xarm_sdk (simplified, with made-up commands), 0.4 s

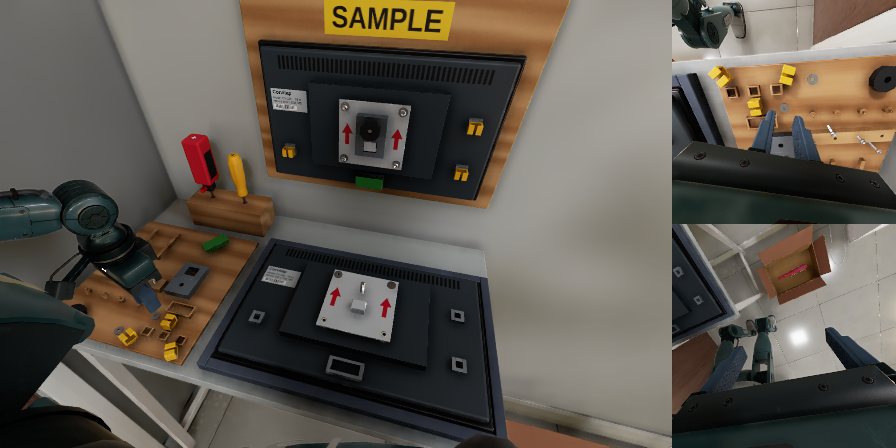R 305 -325 317, 0 0 -100, 0 -100 0, 110. L 276 477 58, 0 -1 -100, 14 99 -1, 25. Base. Head 24 41. Camera 106 35 531, 69 31 -66, 41 -91 0
right.set_servo_cartesian([304.7, -324.8, 317.2, 179.7, 0.2, 0.0])
right.set_gripper_position(850)
left.set_servo_cartesian([275.6, 477.0, 57.6, -179.6, 0.1, 171.9])
left.set_gripper_position(190)
base.move(0.0, 0.0, 0.0)
head.move(24.0, 41.2)

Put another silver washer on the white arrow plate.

right.set_servo_cartesian([305.1, -324.7, 316.9, 179.7, 0.2, 0.0])
left.set_servo_cartesian([274.5, 478.1, 53.6, -179.7, 0.0, 171.9])
